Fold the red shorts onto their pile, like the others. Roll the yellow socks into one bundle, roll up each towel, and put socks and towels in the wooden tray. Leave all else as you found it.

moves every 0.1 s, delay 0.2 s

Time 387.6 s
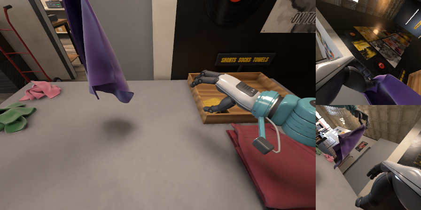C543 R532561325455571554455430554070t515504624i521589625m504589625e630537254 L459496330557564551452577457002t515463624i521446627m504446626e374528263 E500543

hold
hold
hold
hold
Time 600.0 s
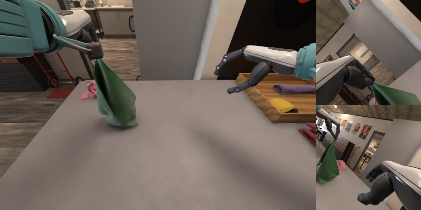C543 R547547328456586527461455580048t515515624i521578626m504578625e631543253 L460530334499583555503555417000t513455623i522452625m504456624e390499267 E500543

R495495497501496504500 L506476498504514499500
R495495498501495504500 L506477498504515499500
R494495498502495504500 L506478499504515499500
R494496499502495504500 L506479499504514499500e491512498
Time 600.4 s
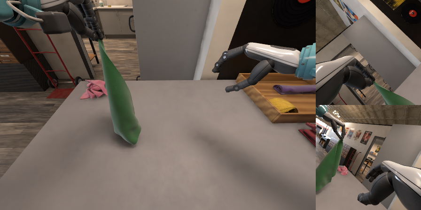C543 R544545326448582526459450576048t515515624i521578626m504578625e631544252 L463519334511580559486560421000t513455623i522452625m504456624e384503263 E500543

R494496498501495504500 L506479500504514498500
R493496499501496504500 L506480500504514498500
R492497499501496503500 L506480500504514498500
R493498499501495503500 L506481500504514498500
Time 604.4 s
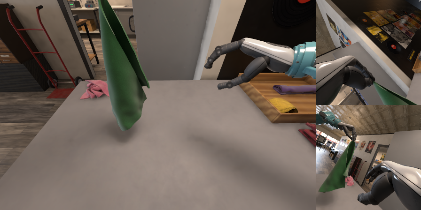C543 R538542325436574520454443568048t515515624i521578626m504578625e630546255 L470500333542571557458570442000t513455623i522452625m504456624e379510261 E500543

hold
hold
hold
hold
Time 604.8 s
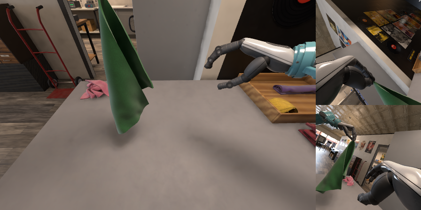C543 R538542325436574520454443568048t515515624i521578626m504578625e630546255 L470500333542571557458570442000t513455623i522452625m504456624e379510261 E500543

hold
hold
hold
hold
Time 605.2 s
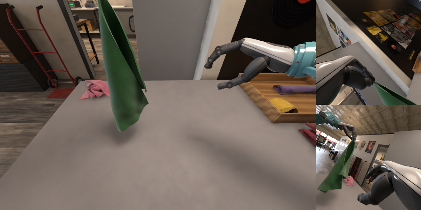C543 R538542325436574520454443568048t515515624i521578626m504578625e630546255 L470500333542571557458570442000t513455623i522452625m504456624e379510261 E500543

hold
hold
hold
hold
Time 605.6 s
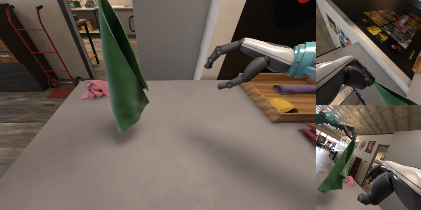C543 R538542325436574520454443568048t515515624i521578626m504578625e630546255 L470500333542571557458570442000t513455623i522452625m504456624e379510261 E500543

hold
hold
hold
hold
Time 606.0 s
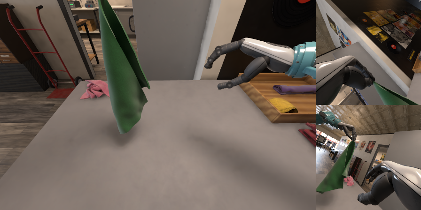C543 R538542325436574520454443568048t515515624i521578626m504578625e630546255 L470500333542571557458570442000t513455623i522452625m504456624e379510261 E500543

hold
hold
hold
hold
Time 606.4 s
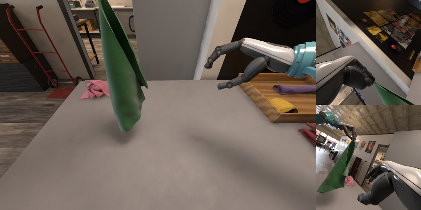C543 R538542325436574520454443568048t515515624i521578626m504578625e630546255 L470500333542571557458570442000t513455623i522452625m504456624e379510261 E500543

hold
hold
hold
hold
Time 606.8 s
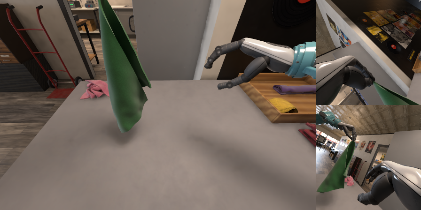C543 R538542325436574520454443568048t515515624i521578626m504578625e630546255 L470500333542571557458570442000t513455623i522452625m504456624e379510261 E500543

hold
hold
hold
hold
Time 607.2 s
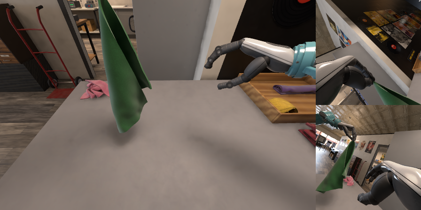C543 R538542325436574520454443568048t515515624i521578626m504578625e630546255 L470500333542571557458570442000t513455623i522452625m504456624e379510261 E500543

hold
hold
hold
hold
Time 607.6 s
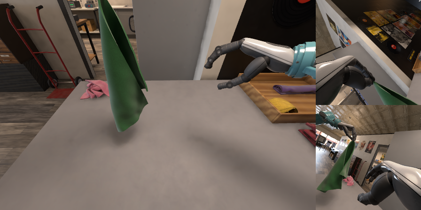C543 R538542325436574520454443568048t515515624i521578626m504578625e630546255 L470500333542571557458570442000t513455623i522452625m504456624e379510261 E500543

hold
hold
hold
hold
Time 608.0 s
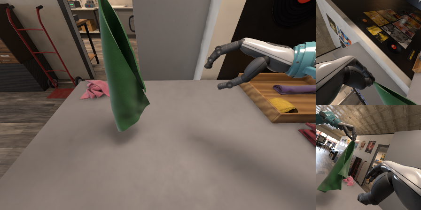C543 R538542325436574520454443568048t515515624i521578626m504578625e630546255 L470500333542571557458570442000t513455623i522452625m504456624e379510261 E500543

hold
hold
hold
hold
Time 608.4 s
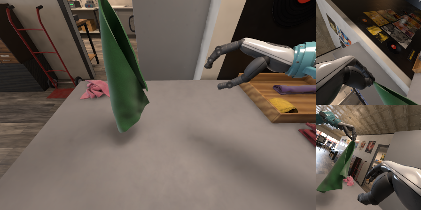C543 R538542325436574520454443568048t515515624i521578626m504578625e630546255 L470500333542571557458570442000t513455623i522452625m504456624e379510261 E500543

hold
hold
hold
hold
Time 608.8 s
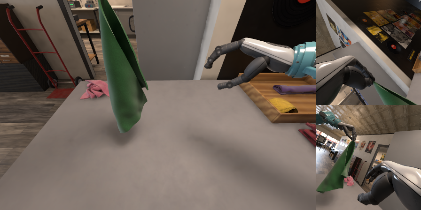C543 R538542325436574520454443568048t515515624i521578626m504578625e630546255 L470500333542571557458570442000t513455623i522452625m504456624e379510261 E500543

hold
hold
hold
hold
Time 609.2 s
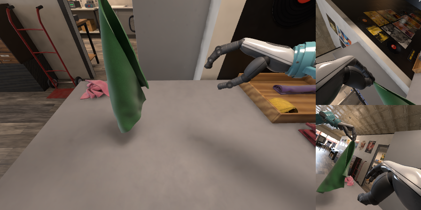C543 R538542325436574520454443568048t515515624i521578626m504578625e630546255 L470500333542571557458570442000t513455623i522452625m504456624e379510261 E500543

hold
hold
hold
hold
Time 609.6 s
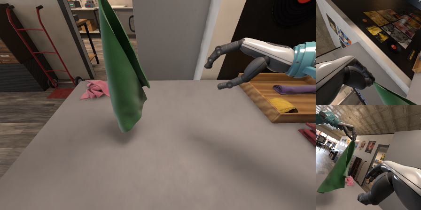C543 R538542325436574520454443568048t515515624i521578626m504578625e630546255 L470500333542571557458570442000t513455623i522452625m504456624e379510261 E500543

hold
hold
hold
hold
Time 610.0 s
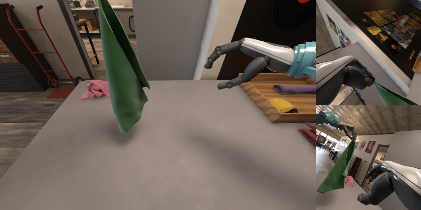C543 R538542325436574520454443568048t515515624i521578626m504578625e630546255 L470500333542571557458570442000t513455623i522452625m504456624e379510261 E500543

hold
hold
hold
hold
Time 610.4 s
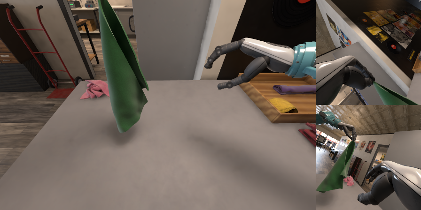C543 R538542325436574520454443568048t515515624i521578626m504578625e630546255 L470500333542571557458570442000t513455623i522452625m504456624e379510261 E500543

hold
hold
hold
hold
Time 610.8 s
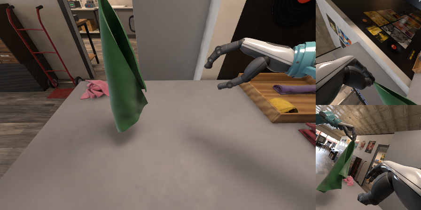C543 R538542325436574520454443568048t515515624i521578626m504578625e630546255 L470500333542571557458570442000t513455623i522452625m504456624e379510261 E500543

hold
hold
hold
R496501502498502501500t500502500i500499500
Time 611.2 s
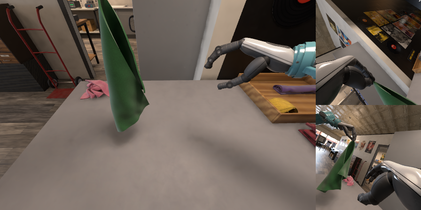C543 R538542325436574520454443568048t515515624i521578626m504578625e630546255 L470500333542571557458570442000t513455623i522452625m504456624e379510261 E500543

R492501504496505502500t501507500i500496500m500498500
R488502505493507503500t500502500i500498500
R485503506491509504500m500499500
R483503507491510504500
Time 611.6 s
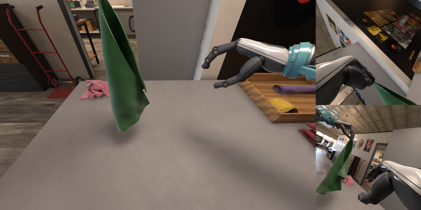C543 R535542326435574519460446574042t515519624i521576626m504577625e629546258 L470500333542571557458570442000t513455623i522452625m504456624e379510261 E500543

R483502507491511504500
R484502505491511505500
R484503504492511506500
R484503504493511506500
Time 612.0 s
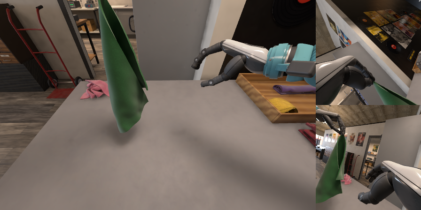C543 R527543329434572519476455586044t515518624i521576626m504576625e625547266 L470500333541571557458570442000t513455623i522452625m504456624e379510261 E500543

R483503503493511506500
R484503502493512506500e486503520
R484503501494512507500
R484502499495512507500
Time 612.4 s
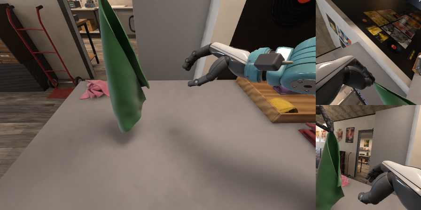C543 R521544330431569522492462592044t515518624i521576626m504576625e621550273 L470500333541571557458570442000t513455623i522452625m504456624e379510261 E500543

R485503499495512507500 L501500500501501500500
R485503498495512507500
R485503498496511507500 L500500500500500500500
R485503497496511508500
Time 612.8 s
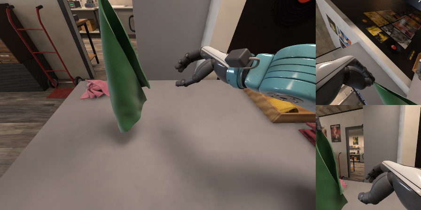C543 R513545330428563531516471594044t515518624i521576626m504576625e611552283 L470500333542571557458571443000t513455623i522452625m504456624e379510261 E500543

R486503496496512508500
R486503495496512508500
R486502494497512508500
R487503494498511508500
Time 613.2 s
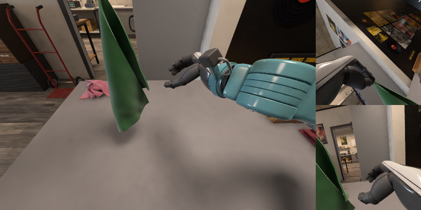C543 R507546329427556540535480592044t515518624i521576626m504576625e599555291 L470500333542571557458570443000t513455623i522452625m504456624e379510261 E500543

R487503494498511508500e470503513
R487502493498512508500e468501513
R488502492498512508500e466502512
R490502493499509506500
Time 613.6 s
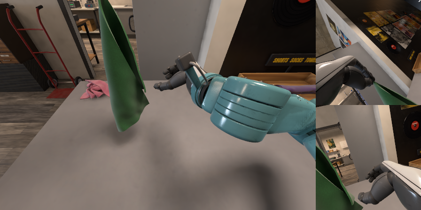C543 R502547327429548551552488584044t515518624i521576626m504576625e586558298 L470500333542571557458571443000t513455623i522452625m504456624e379510261 E500543

R493502495500507504500
hold
R499500499500501501500
L500500500
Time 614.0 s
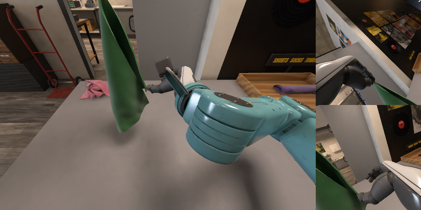C543 R499547325431544558562493578044t515518624i521576626m504576625e577558300 L470500333542571557458571443000t513455623i522452625m504456624e379510261 E500543

hold
hold
hold
hold
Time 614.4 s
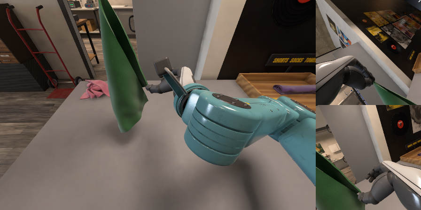C543 R499547325431543558562493578044t515518624i521576626m504576625e577559300 L470500333542571557458571443000t513455623i522452625m504456624e379510261 E500543

hold
hold
hold
R498502502t500501500i500498500m500499500
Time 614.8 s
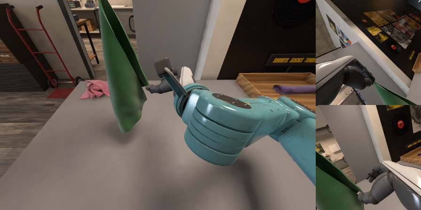C543 R499547325431543558562493578044t515518624i521576626m504576625e577559300 L470500333542571557458571443000t513455623i522452625m504456624e379510261 E500543

R495503504t500502500
R492505507t501510499i500493499m500496499
R490505509t500501500i500499500m500499500
R490506510t500508499i500494499m500497500
R490507510t499498500i500501500
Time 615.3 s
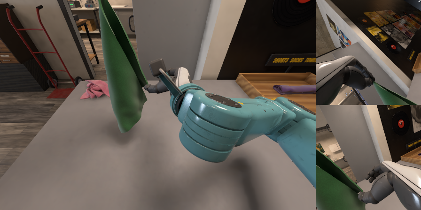C543 R496549327431544558562493578035t516523624i521572625m504574625e575560300 L470500333542571557458571443000t513455623i522452625m504456624e379510261 E500543

R490506510
R490506510
R492505508
R495504505
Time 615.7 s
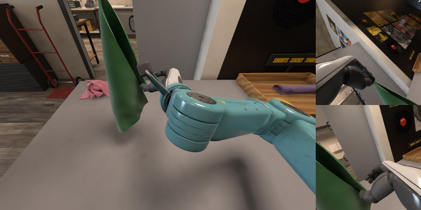C543 R492551331431544558562493578034t515523624i521571625m504572625e573561300 L470500333542571557458571443000t513455623i522452625m504456624e379510261 E500543

R497502502
hold
hold
hold
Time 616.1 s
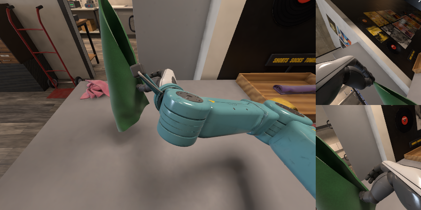C543 R490553333431544558562493578036t515522624i521572625m504572625e572562301 L470500333542571557458571443000t513455623i522452625m504456624e379510261 E500543

hold
Rt500504500i500496500m500495500
hold
Ri500496500m500495500
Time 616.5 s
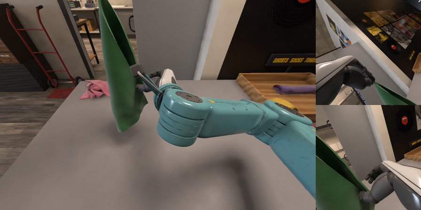C543 R490553333431544558562493578034t515522624i521571625m504571625e572562301 L470500333542571557458571443000t513455623i522452625m504456624e379510261 E500543

Rt500503500i500496500m500495500
Rt500503500i500496500m500495500
Ri500496500m500495500
Rt500503500i500496500m500495500
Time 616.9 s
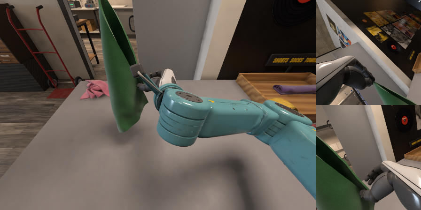C543 R490553333431544558562493578025t515526624i521566625m504565625e572562301 L470500333542571557458571443000t513455623i522452625m504456624e379510261 E500543

Rt500503500i500496500m500495500
Rt500503500i500496500m500495500
Rt500504500i500496500m500495500
Rt500504500i500496500m500495500
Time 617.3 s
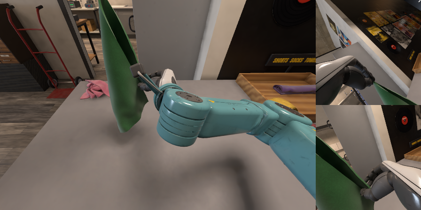C543 R490553333431544558562493578016t515529624i521562625m504559625e572562301 L470500333542571557458571443000t513455623i522452625m504456624e379510261 E500543

Rt500504500i500496500m500495500
Rt500504500i500495500m500495500
Rt500504500i500495500m500495500
Rt500504500i500495500m500495500
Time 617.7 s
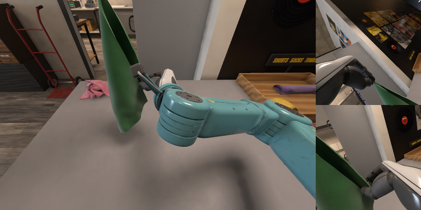C543 R490553333431544558562493578006t515534624i521557625m504553625e572562301 L470500333542571557458571443000t513455623i522452625m504456624e379510261 E500543

Rt500504500i500495500m500496500
Rt500505500i500494499
Rt500506500i500494498
Rt500508498i499494498m500496498
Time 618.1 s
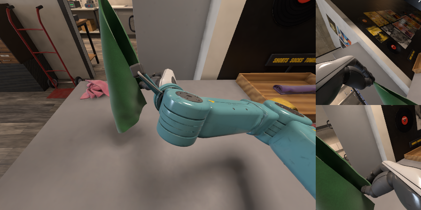C543 R490553333431543558562493578000t515536625i521552626m504549627e572562301 L470500333542571557458571443000t513455623i522452625m504456624e379510261 E500543

Rt502520492i498486494m501492495
Rt503531486i497478490m501488493
Rt504535483i498476488m501488493
hold
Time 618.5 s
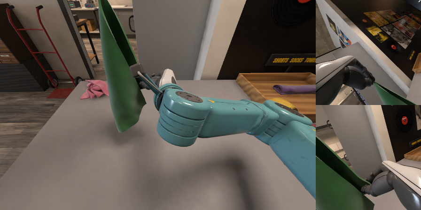C543 R490553333431543558562493578000t515537625i520550625m505547626e572562301 L470500333542571557458571443000t513455623i522452625m504456624e379510261 E500543

hold
hold
hold
hold
hold
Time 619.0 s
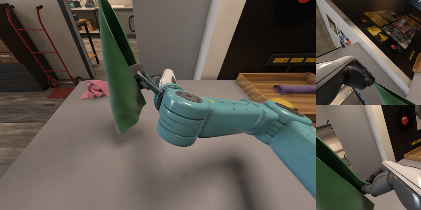C543 R490553333431543558562493578000t516537625i521549625m505546625e572562301 L470500333542571557458571443000t513455623i522452625m504456624e379510261 E500543

hold
R501500501499499499500
R506497501498498498500e509493500 L499502499500503500500
R512493500497496497500 L498503499499506500500
R518489499496493495500 L497505498498509501500
R524486499495491494500 L498507496498512502500
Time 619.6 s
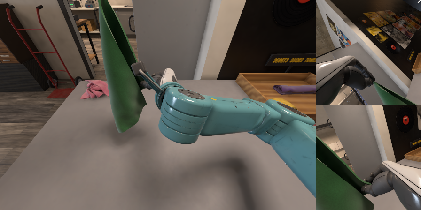C543 R491552334431546556560493580000t516537625i521549625m505546625e575560300 L470501333543571555456570444000t513455623i522452625m504456624e378511261 E500543

R525485498494490493500 L498507495499514502500
R524485496493490493500 L497507494499514501500
R523485496493491492500e526482493 L497508493498514501500
R521485495494491492500e523481493 L498508493498514502500
